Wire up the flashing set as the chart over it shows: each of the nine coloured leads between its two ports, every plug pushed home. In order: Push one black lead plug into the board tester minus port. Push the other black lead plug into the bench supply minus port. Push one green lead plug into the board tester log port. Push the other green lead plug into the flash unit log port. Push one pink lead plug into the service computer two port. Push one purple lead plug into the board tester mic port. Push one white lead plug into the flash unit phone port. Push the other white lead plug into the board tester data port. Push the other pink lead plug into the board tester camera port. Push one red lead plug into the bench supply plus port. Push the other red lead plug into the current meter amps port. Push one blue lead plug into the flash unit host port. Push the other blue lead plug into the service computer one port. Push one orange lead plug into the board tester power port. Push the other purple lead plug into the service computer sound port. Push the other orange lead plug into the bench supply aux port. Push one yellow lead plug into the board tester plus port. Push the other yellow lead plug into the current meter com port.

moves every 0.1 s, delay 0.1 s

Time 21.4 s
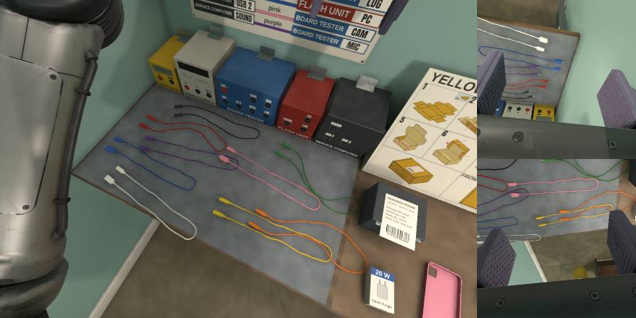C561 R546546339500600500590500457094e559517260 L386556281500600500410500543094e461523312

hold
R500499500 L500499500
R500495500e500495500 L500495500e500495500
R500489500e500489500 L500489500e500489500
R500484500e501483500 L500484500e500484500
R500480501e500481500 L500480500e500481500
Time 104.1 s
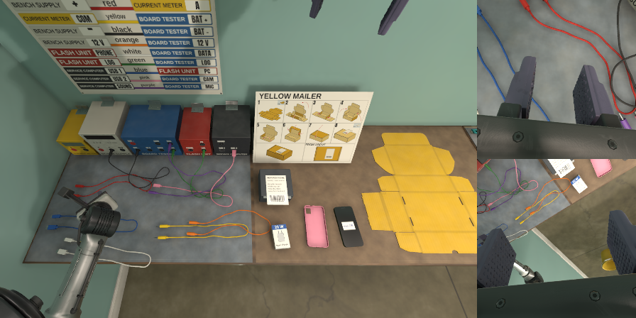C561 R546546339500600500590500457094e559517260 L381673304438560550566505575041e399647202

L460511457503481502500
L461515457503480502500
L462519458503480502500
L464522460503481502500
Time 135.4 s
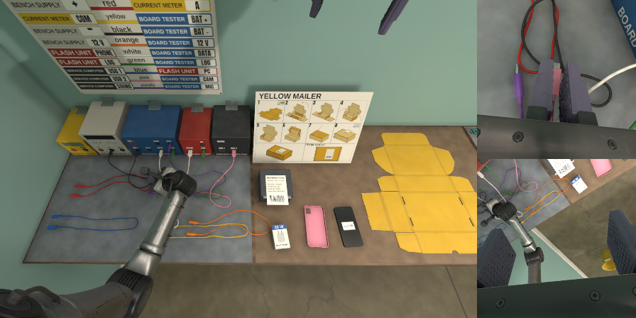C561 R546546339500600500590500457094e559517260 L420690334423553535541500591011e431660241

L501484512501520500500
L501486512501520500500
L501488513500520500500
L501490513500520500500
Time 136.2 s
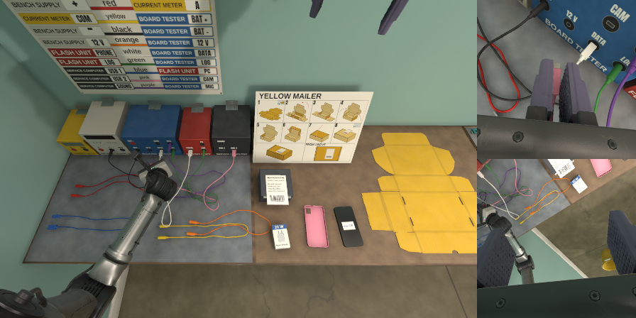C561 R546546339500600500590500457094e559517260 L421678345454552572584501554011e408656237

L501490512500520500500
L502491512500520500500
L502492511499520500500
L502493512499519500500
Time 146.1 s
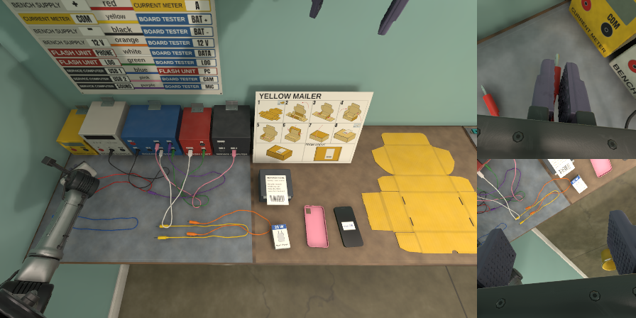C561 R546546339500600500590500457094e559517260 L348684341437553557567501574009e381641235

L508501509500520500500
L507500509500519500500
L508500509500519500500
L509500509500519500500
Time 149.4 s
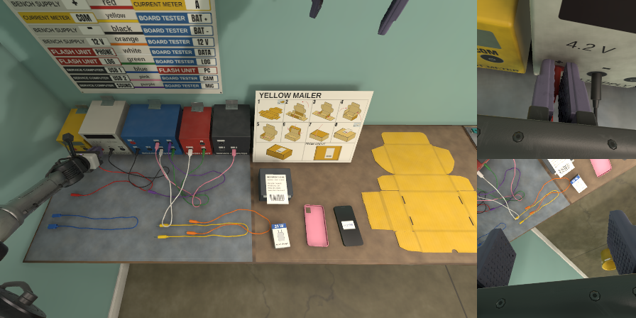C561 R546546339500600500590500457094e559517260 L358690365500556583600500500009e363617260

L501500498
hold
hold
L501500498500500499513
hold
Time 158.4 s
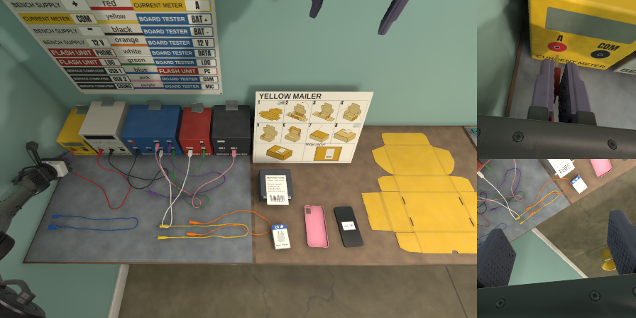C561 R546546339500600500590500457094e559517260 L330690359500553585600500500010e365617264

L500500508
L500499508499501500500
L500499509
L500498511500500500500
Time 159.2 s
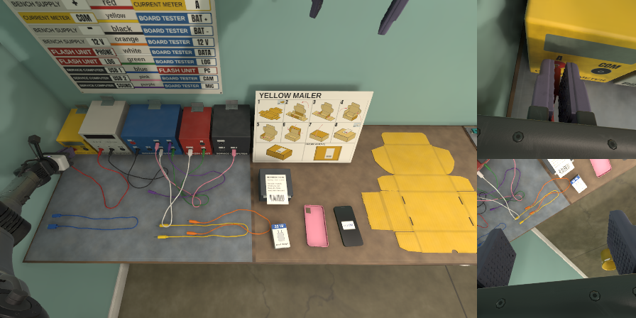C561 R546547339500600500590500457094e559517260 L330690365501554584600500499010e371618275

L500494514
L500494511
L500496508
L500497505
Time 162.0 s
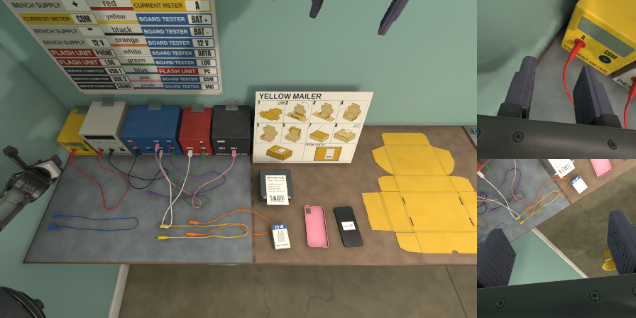C561 R546546339500600500590500457094e559517260 L329674343460553575589500547040e357616235

L501502475500481500500
L500502475500481500500
L500502475500481500500
L500503474500480500500
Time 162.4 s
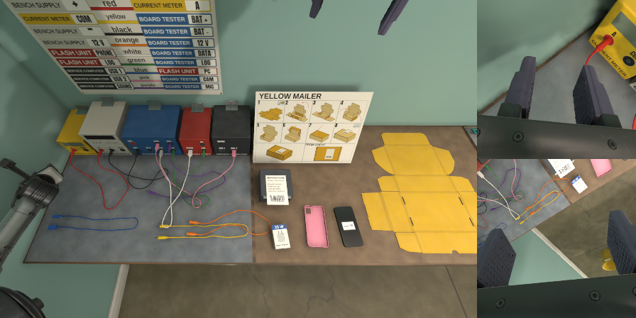C561 R546546339500600500590500457094e559517260 L329674332441553561572500570040e364625227

L501505474500480500500
L501507475500481500500e521521494
L501508475500481501500
L501509475500481501500
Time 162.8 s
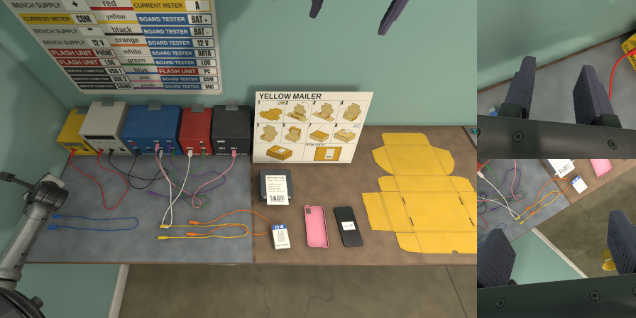C561 R546546339500600500590500457094e559517260 L329676321426553542549500587040e372633223

L502512475500480500500
L501514475500480500500
L502517475500481500500
L502519475500481500500
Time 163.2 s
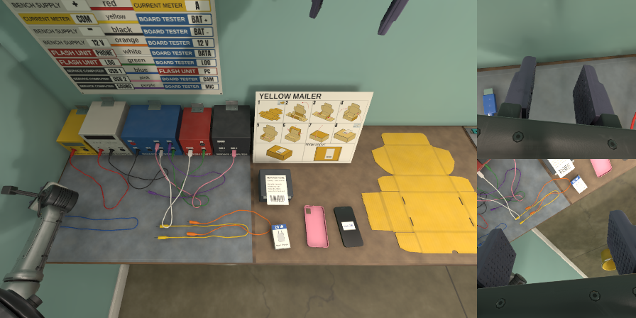C561 R546546339500600500590500457094e559517260 L330681311417553519523500597040e380640222

L502520478500483500500
L502517483500486500500
L501512489500491500500
hold
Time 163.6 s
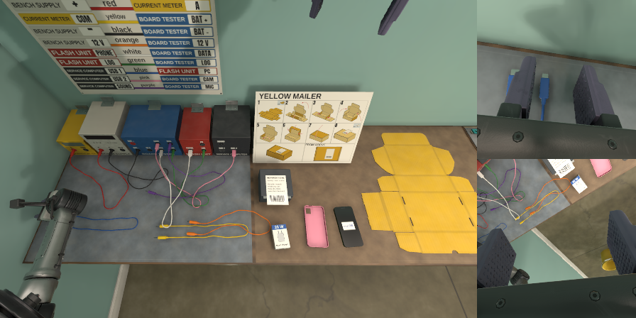C561 R546546339500600500590500457094e559517260 L331689301415553497497500600040e388646225

hold
L500501501499500500483
L500506501
L499512500
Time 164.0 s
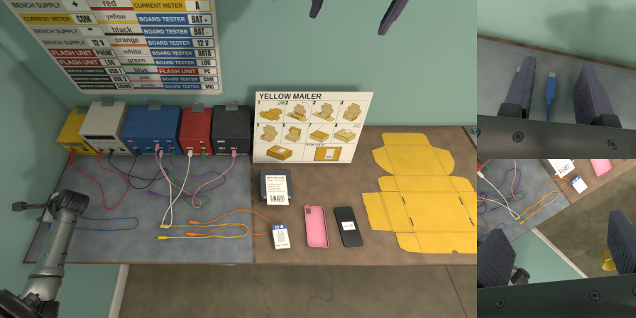C561 R546546339500600500590500457094e559517260 L331690300415553496495500600040e388646225

L499517500
L499519500
L500516501
L500512500
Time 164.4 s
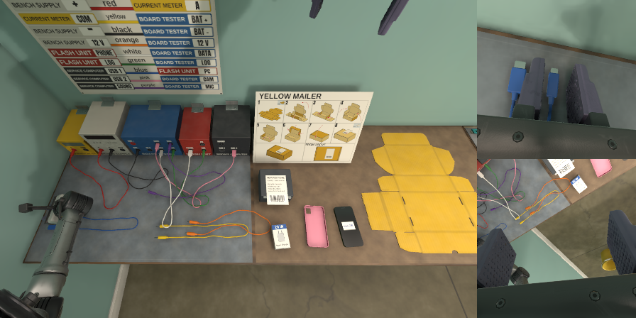C561 R546546339500600500590500457094e559517260 L330697300415553495495501600023e389647227

hold
L500502500
hold
L500500500500500500477
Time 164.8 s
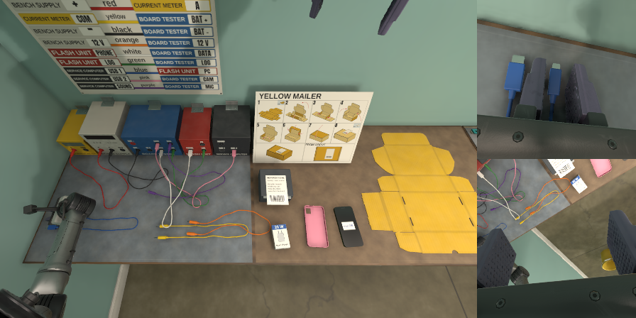C561 R546546339500600500590500457094e559517260 L330700300415553495495501600023e390647228

hold
hold
hold
hold
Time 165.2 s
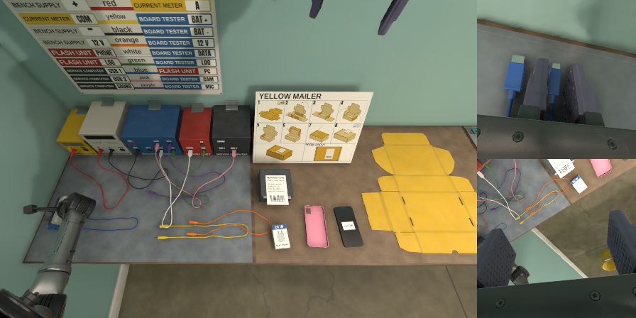C561 R546546339500600500590500457094e559517260 L330700300415553495495501600015e390647228

hold
hold
hold
L501492501
L504483502500501500500
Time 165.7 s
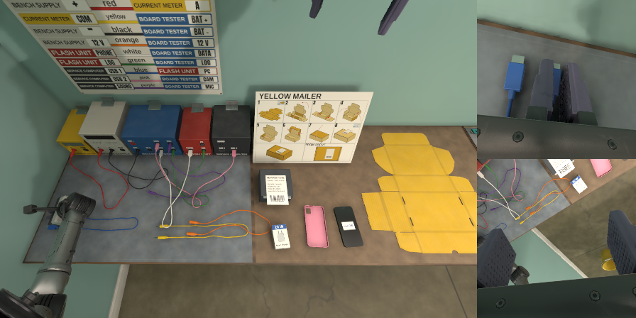C561 R546546339500600500590500457094e559517260 L330700300415553495495501600011e390647228

L515473507500506500500
L527467512500511500500
L538467516500515500500
L544469518501517500500
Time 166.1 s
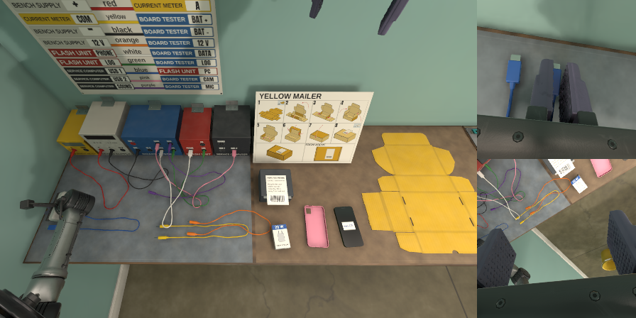C561 R546546339500600500590500457094e559517260 L337689303415553503503501600011e388646223

L547473520501518500500e501500489
L548477521500519500500
L551481522500519501500
L552485522500519501500
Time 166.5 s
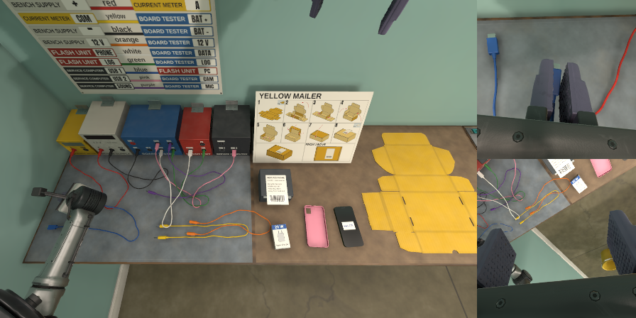C561 R546546339500600500590500457094e559517260 L356678311419553524529500596011e388645219

L554491522500518500500
L554495523501518500500
L555497523501518500500
L555498522500518499500
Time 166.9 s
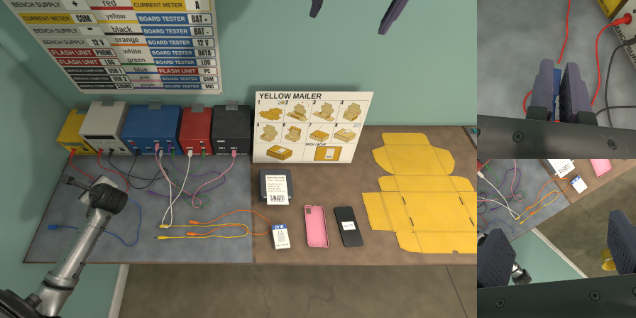C561 R546546339500600500590500457094e559517260 L378673320428552545553500585011e389646221

L555499522500519499500
L555499522500519500500e509506516
L555499521500518500500
L556499521500518500500
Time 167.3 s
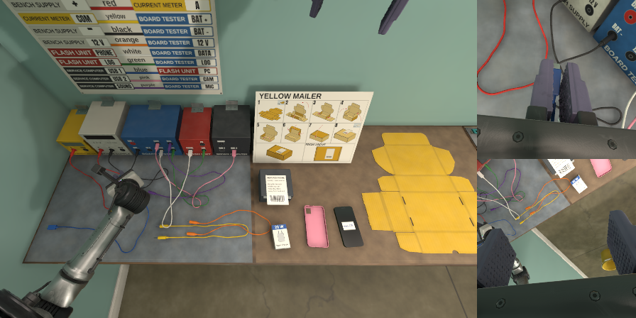C561 R546546339500600500590500457094e559517260 L402672330442552563573500568011e392648228

L555499521501518500500
L555499521501518500500
L555499521500518499500
L556499521500518499500
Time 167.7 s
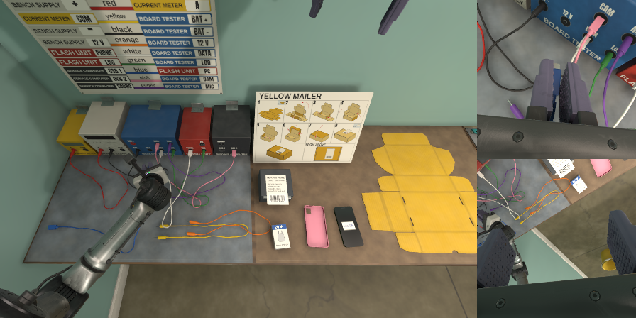C561 R546546339500600500590500457094e559517260 L425672338460552576588500547011e397651237

L556500520500517500500
L556502519500516500500e522505524
L556502520500515500500e524504524
L553503520500515500500e523502526
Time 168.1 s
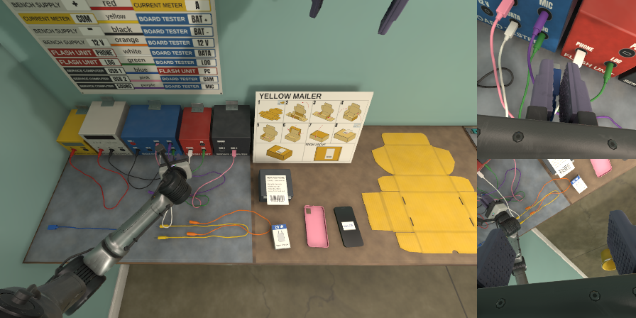C561 R546546339500600500590500457094e559517260 L449672347480552583597500524011e404653248

L540511522500515500500e514499523
L524518522500513499500
L510515520500508499500
L503508517
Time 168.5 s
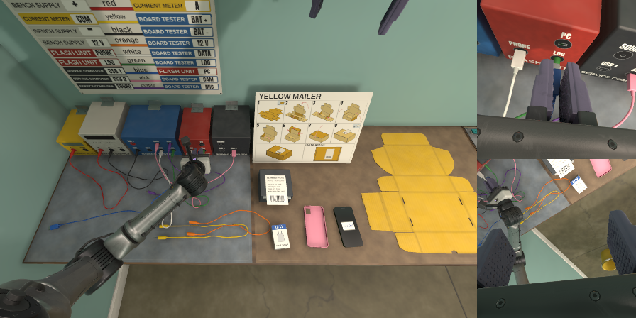C561 R546546339500600500590500457094e559517260 L466676356497552586600500504011e411653257

L500503511
hold
hold
hold
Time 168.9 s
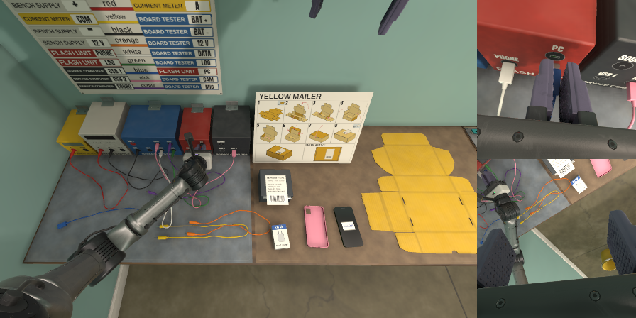C561 R546546339500600500590500457094e559517260 L467678361500552586600500501011e412652261

hold
L499499503500501500500
L499499505
L499499507499501501500
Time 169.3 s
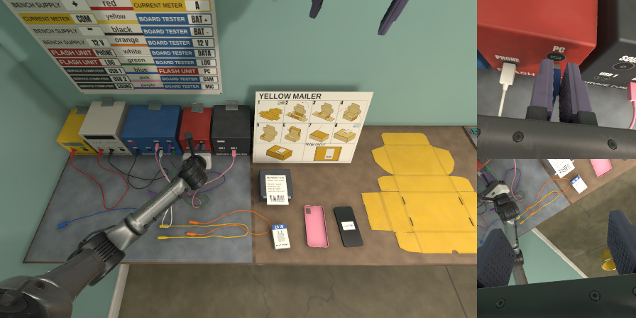C561 R546546339500600500590500457094e559517260 L467678361500552586600500500011e412652261

L499499507
L499498508
L500497510
L500496513
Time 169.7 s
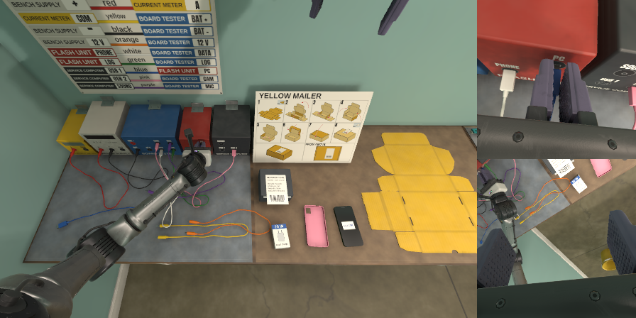C561 R546547339500600500590500457094e559517260 L467678364500553585600500499011e411651264

L500495514
L499495513
hold
L500496507
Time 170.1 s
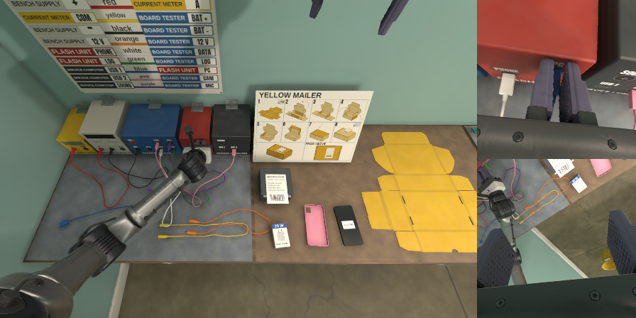C561 R546547339500600500590500457094e559517260 L467678365500554584600501499011e412650266

L500498504
L500499501
L500500498
hold
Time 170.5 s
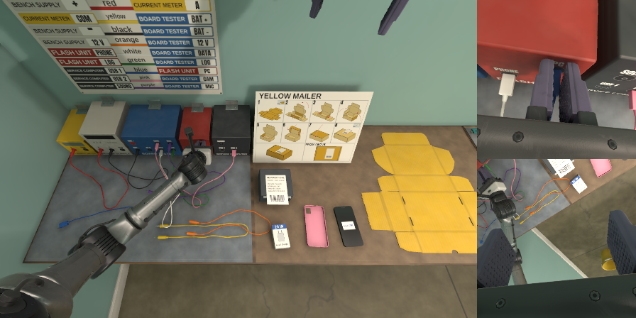C561 R546546339500600500590500457094e559517260 L467678365500553585600501499011e412651265

L500500498
hold
hold
L500500498500500500512
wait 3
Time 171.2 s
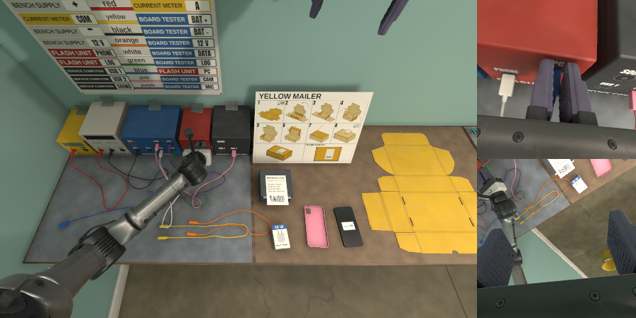C561 R546546339500600500590500457094e559517260 L467678364500552585600501499014e412651264

hold
L500500500
L499497497
L499491493
L490486487500496500500
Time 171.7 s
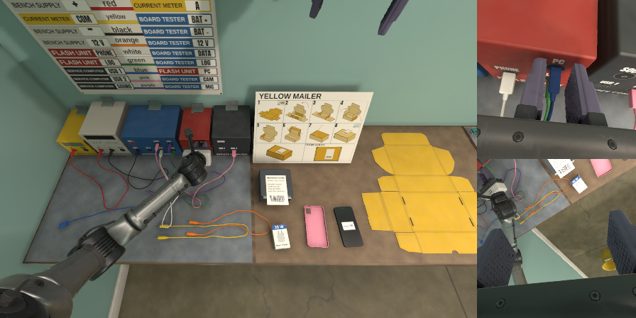C561 R546546339500600500590500457094e559517260 L467678364500552585600500499023e411651264

L476485480500490500500e490504480
L463490476500485500500
L457496475500482500500
L454499477500481500500
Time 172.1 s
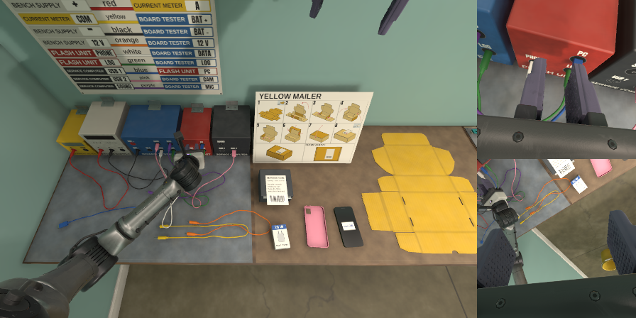C561 R546546339500600500590500457094e559517260 L458672356490552585599500512023e407652257

L453500478500481500500
L452500477500481500517
L452501477500480500500e495502473
L452501476500480500500
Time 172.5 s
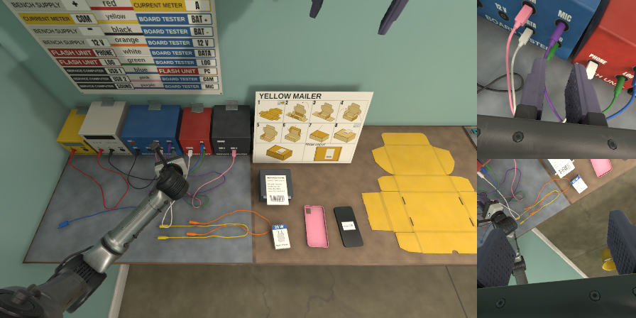C561 R546546339500600500590500457094e559517260 L438672346468553579593500538023e402652246

L452502476500480501500
L451501476500480501500
L451502476500480500500
L452501475500481500500
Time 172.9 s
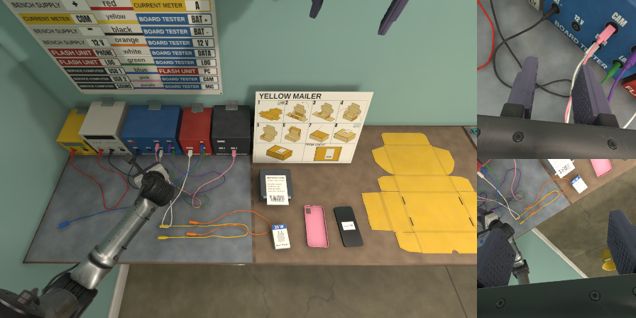C561 R546546339500600500590500457094e559517260 L418672336447553567578500562040e399652236

L453501475500481500500
L453502475500480500500
L453502475500480500500
L454502474500481501500
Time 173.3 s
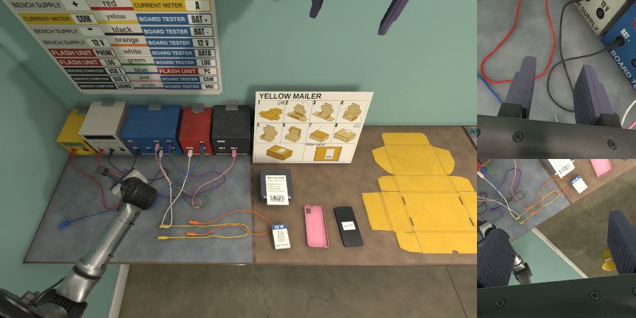C561 R546546339500600500590500457094e559517260 L398673326431553549558499581040e397651228

L454503474500481501500e501499487
L455506475500481500500
L456508475500481500500
L456510475499481500500
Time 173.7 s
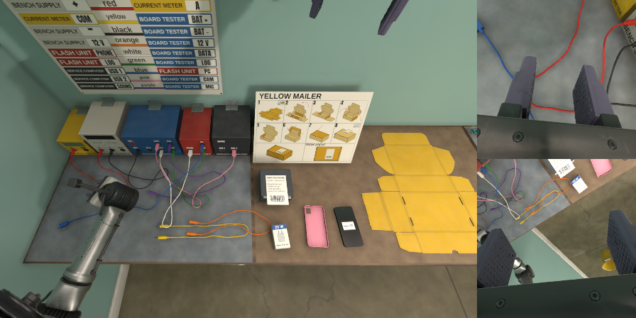C561 R546546339500600500590500457094e559517260 L378674315420553529533499594040e396650222

L457512476499481500500
L458515476500480500500
L459517476500480500500
L460519477500481500500
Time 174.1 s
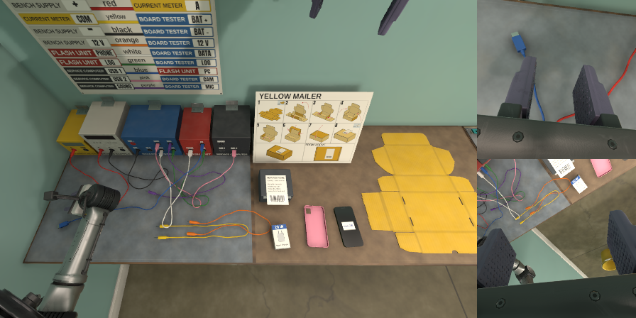C561 R546546339500600500590500457094e559517260 L358680303415553502502500600040e396650221

L461521478500482500500
L468520481500485500500
L478515486500489500500
L488509492500493500500
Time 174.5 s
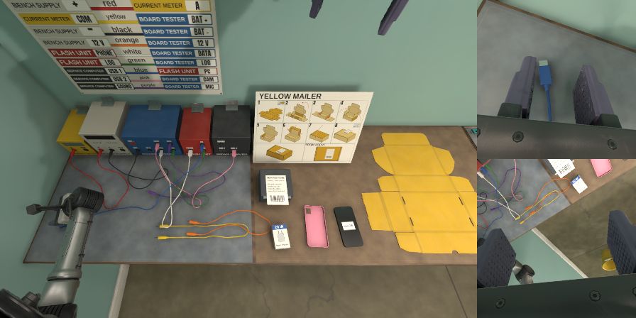C561 R546546339500600500590500457094e559517260 L344688295417553483480500598040e396650223

hold
L499500500
hold
hold
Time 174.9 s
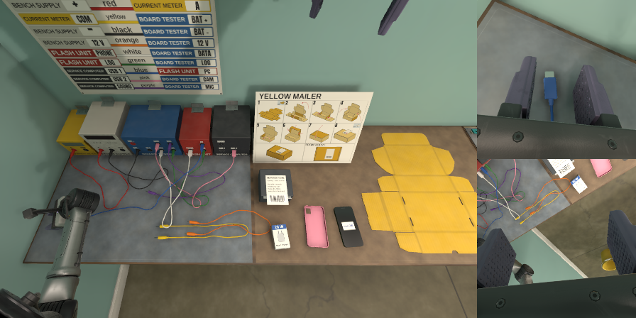C561 R546546339500600500590500457094e559517260 L341690293418553478474500596040e396650225

L499506501500500500490
L499513501
L499518501
L499519501
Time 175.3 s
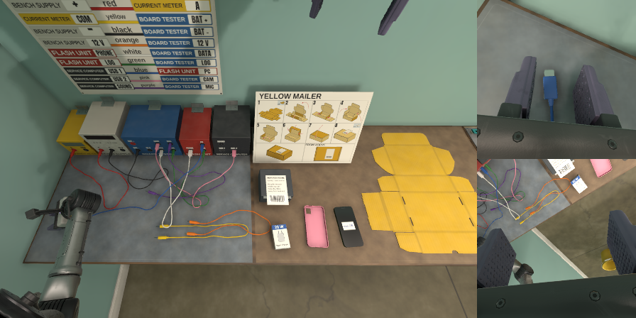C561 R546546339500600500590500457094e559517260 L340693293418553478473500596040e396651226

L499517500
L500512500
L501507500
hold
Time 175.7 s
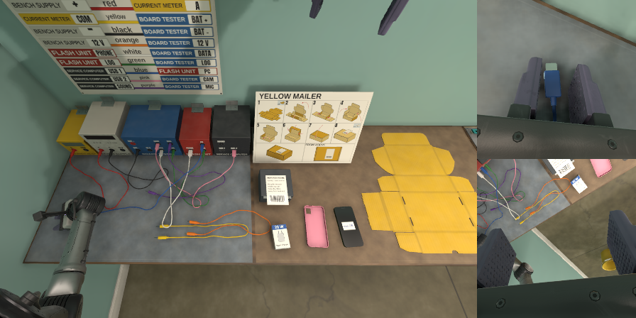C561 R546546339500600500590500457094e559517260 L340700293418553477473500596030e397651228

hold
L500500500500500499470
hold
hold
hold
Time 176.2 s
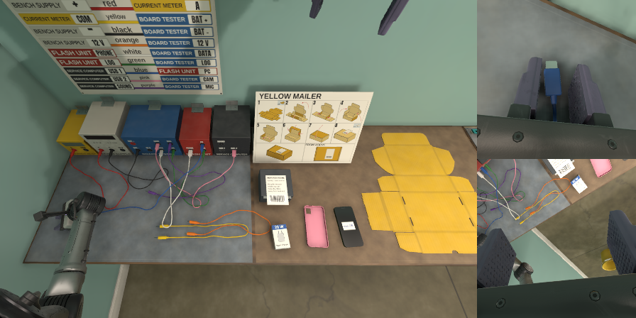C561 R546546339500600500590500457094e559517260 L340700293418553478474500596030e398651228

hold
hold
hold
hold
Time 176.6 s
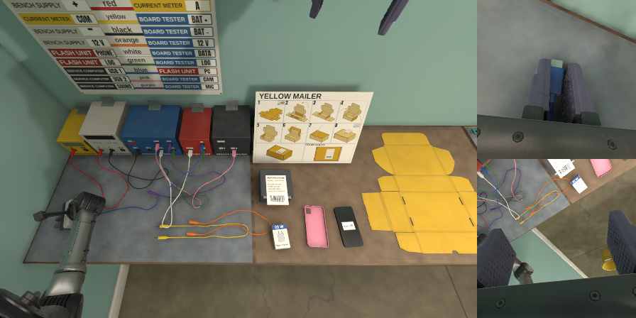C561 R546546339500600500590500457094e559517260 L340700293418553478474500596015e397651228

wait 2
L501491500
L505483500500501500500
L520479499500505500500
L538480497499509501500
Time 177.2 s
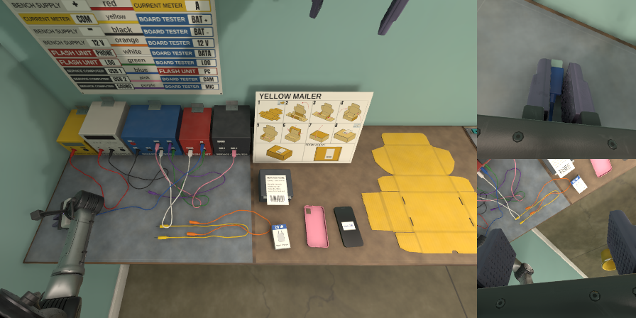C561 R546546339500600500590500457094e559517260 L342695293418554479475500597015e397651226

L551485496499511501500
L555489496500512500500e519504475
L556490497500512500500
L556491497500512500500
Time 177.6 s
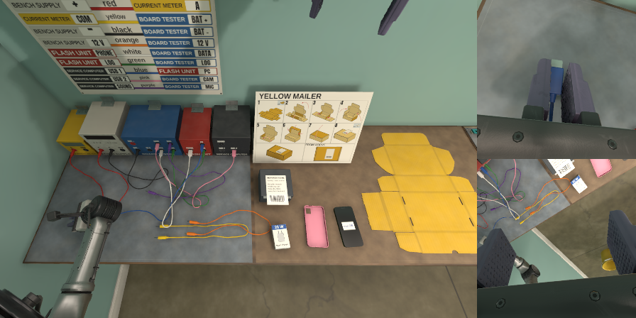C561 R546546339500600500590500457094e559517260 L366688292416553494493500600015e404652213

L557492498500513500500
L557492499500512500500
L557494500499512500500
L558495503500512500500
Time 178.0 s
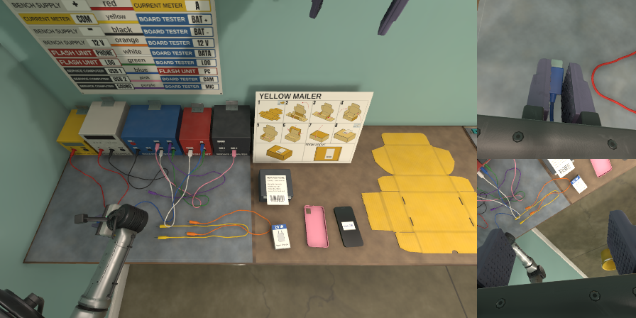C561 R546546339500600500590500457094e559517260 L390685291416553509511501599015e411653208

L558496504500511500500
L558497505500511500500
L557497505500511500500
L557497505500511500500
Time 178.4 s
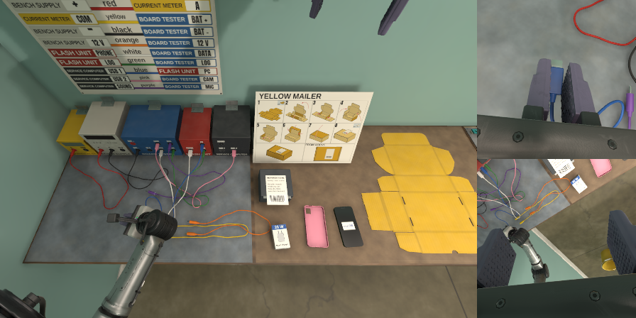C561 R546546339500600500590500457094e559517260 L411684293418553521526501597015e417655207

L558497506500511500500
L558497506500511500500
L557497505500510500500e538504500
L557497505500510500500e540503499
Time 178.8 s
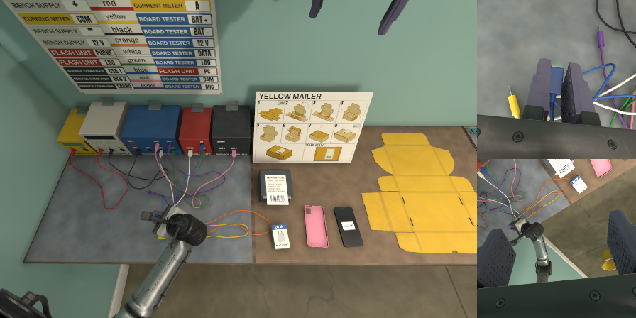C561 R546546339500600500590500457094e559517260 L436682295422553534541501591015e427657210

L559497505500511499500e534502503
L558497506500512500500
L557497505500511500500
L558497504500511500500
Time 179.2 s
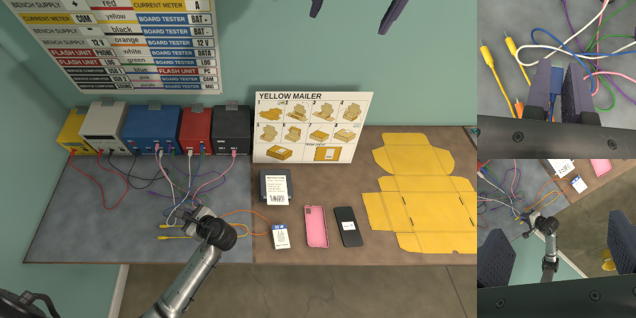C561 R546546339500600500590500457094e559517260 L463680298429553547556501583015e445658212

L558497505500511499500e523500517
L557497506500511499500e518501524
L556497507500511500500e516502529
L553497509499512500500e516501529
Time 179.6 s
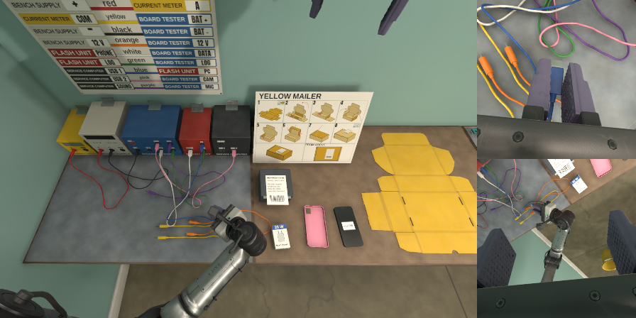C561 R546546339500600500590500457094e559517260 L485679299437553557567501574015e452658218

L536495519499515499500e508501523
L515493531499518499500
L497493542500519500500
L488494547500520500500
